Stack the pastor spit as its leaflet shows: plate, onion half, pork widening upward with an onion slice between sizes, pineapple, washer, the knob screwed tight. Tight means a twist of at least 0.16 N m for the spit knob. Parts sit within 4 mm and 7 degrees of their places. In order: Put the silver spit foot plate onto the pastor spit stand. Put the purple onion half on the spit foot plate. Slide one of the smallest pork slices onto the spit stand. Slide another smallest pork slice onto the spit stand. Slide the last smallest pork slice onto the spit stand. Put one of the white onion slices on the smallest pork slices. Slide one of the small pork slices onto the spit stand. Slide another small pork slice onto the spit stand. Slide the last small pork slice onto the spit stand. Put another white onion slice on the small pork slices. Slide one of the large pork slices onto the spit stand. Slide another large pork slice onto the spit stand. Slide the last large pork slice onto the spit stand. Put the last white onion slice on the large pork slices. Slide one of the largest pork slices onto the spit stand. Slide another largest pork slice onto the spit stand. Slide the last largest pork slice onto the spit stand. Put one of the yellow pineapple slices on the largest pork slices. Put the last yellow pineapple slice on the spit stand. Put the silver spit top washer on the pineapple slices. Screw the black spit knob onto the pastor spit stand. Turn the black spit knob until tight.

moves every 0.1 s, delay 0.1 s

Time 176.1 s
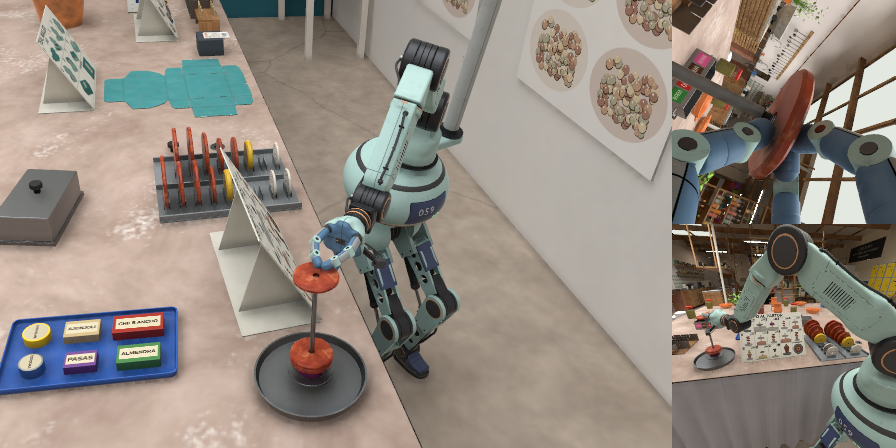C534 R505692497459501409499400499006t500485646i507506644m494506645e559632611

R500506500
R500505500
R500503500
hold
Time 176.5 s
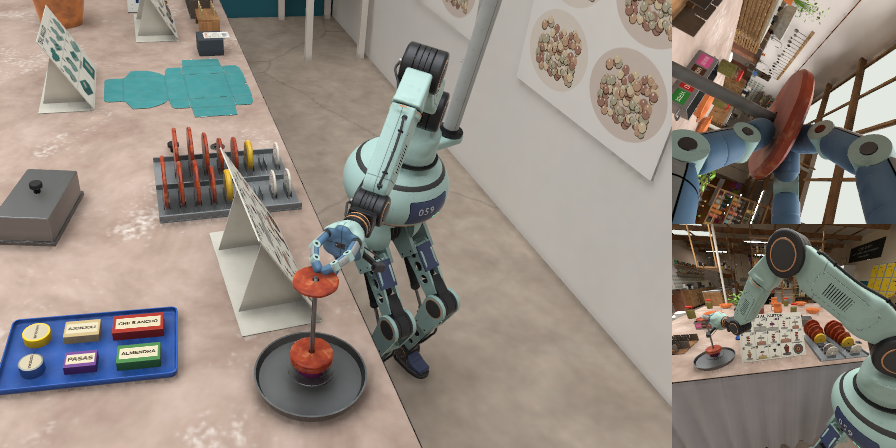C534 R505695497459501409499400499006t500485646i507506644m494506645e558634610

hold
R500500500
hold
R500503500
R500512500501500500500
R500522500502500500500
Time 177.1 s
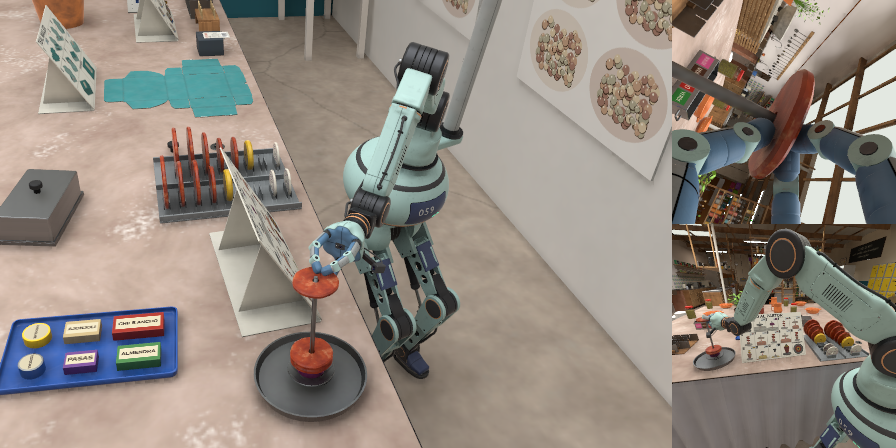C534 R505696497459502409499400499006t500485646i507506644m494506645e558635609

R500533500503500499500
R500541500503500498500
R500546500504500498500
R500545500504500499500
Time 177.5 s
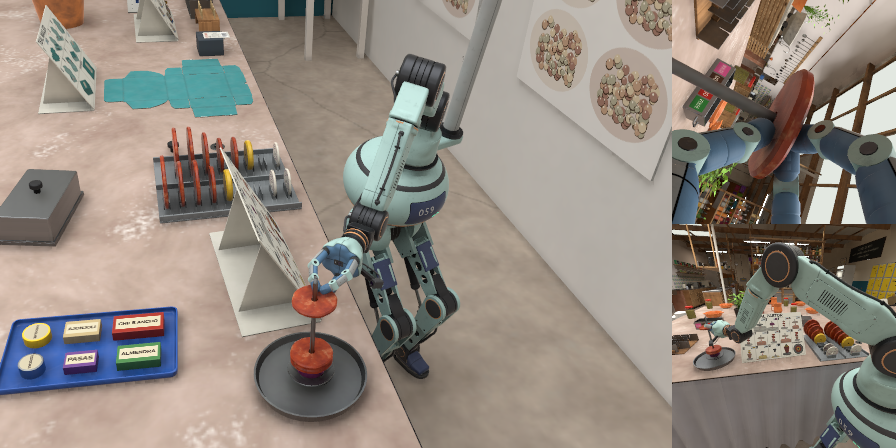C534 R505712497459507409497400494006t500485646i507506644m494506645e556644604

R500541500503500499500
R500536501503500499500
R500528501503500499500
R500518500
